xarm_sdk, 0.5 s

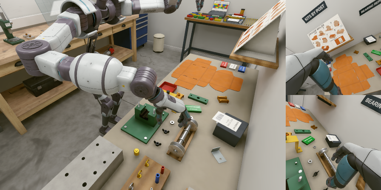R 791 -529 130, 0 1 -100, 93 38 1, 67, tips 21 14 153, 34 101 155, 9 102 155. L 660 163 462, 0 -1 -100, -100 0 0, 119, tips 22 14 152, 30 -130 154, 6 -130 154. Base. Camera 875 -1006 656, -32 71 -63, 91 42 0
right.set_servo_cartesian([791.1, -529.4, 130.2, 179.6, -0.7, 112.0])
right.set_gripper_position(478)
right.move_thumb(21.2, 14.2, 153.5)
right.move_index(33.9, 101.4, 154.9)
right.move_middle(9.2, 101.7, 154.9)
left.set_servo_cartesian([659.7, 163.4, 461.7, 180.0, -0.3, -90.0])
left.set_gripper_position(850)
left.move_thumb(21.5, 13.6, 151.9)
left.move_index(29.9, -129.6, 153.6)
left.move_middle(5.8, -130.1, 154.5)
base.move(0.0, 0.0, 0.0)

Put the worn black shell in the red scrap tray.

right.set_servo_cartesian([716.4, -496.4, 158.3, 179.8, -0.4, 149.2])
right.set_gripper_position(491)
right.move_thumb(21.3, 13.1, 153.4)
right.move_index(34.1, 102.2, 154.9)
right.move_middle(9.1, 102.5, 154.9)
left.set_servo_cartesian([659.2, 163.8, 461.9, 180.0, -0.3, -90.0])
base.move(-0.2, 0.1, 0.0)
